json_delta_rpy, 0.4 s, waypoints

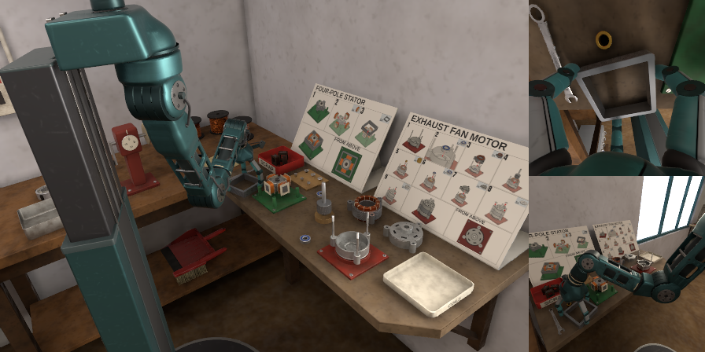R 271 402 24, -1 -1 -100, -16 -99 1, 115, tips 0 -68 153, 56 32 153, -56 32 153. Base. Camera 170 -848 732, 12 87 -49, 98 -19 -9

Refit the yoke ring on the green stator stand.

{"arm": {"position": {"x": 1.4, "y": -0.2, "z": 70.3}, "rotation": {"roll": 7.0, "pitch": -4.3, "yaw": -2.5}, "grip": 0.67, "thumb": {"thumb_x": 0.0, "thumb_y": 28.1, "thumb_z": -1.0}, "index": {"index_x": -38.2, "index_y": -21.5, "index_z": -6.1}, "middle": {"middle_x": 37.7, "middle_y": -22.3, "middle_z": -6.1}}}
